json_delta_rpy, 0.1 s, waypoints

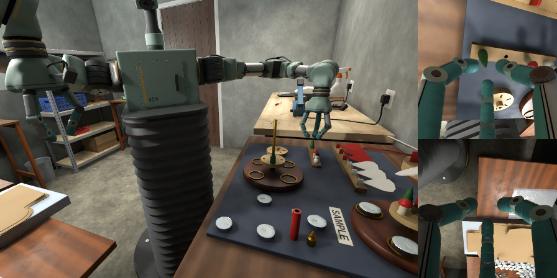R 350 -268 243, 0 0 -100, 41 -91 0, 31, tips 0 -23 146, 20 12 147, -20 12 146. L 295 545 80, 9 -14 -99, 100 5 9, 26, tips 0 21 146, 19 -11 147, -18 -10 147. Base. Camera 832 -74 352, -89 29 -35, 33 94 -6

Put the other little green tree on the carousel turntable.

{"right": {"position": {"x": -0.2, "y": -0.3, "z": 0.0}, "rotation": {"roll": 0.7, "pitch": 0.2, "yaw": -0.4}, "grip": 0.21, "thumb": {"thumb_x": 0.0, "thumb_y": -0.1, "thumb_z": 0.0}, "index": {"index_x": -0.1, "index_y": -0.4, "index_z": -0.2}, "middle": {"middle_x": -0.1, "middle_y": 0.5, "middle_z": 0.4}}, "left": {"position": {"x": -0.4, "y": 0.5, "z": -16.7}, "thumb": {"thumb_x": 0.0, "thumb_y": 0.2, "thumb_z": 0.4}, "index": {"index_x": 0.3, "index_y": 0.3, "index_z": 0.1}, "middle": {"middle_x": -0.3, "middle_y": 0.0, "middle_z": 0.1}}, "base": {"forward": 0.1, "left": 0.0, "turn_left": 0.0}}
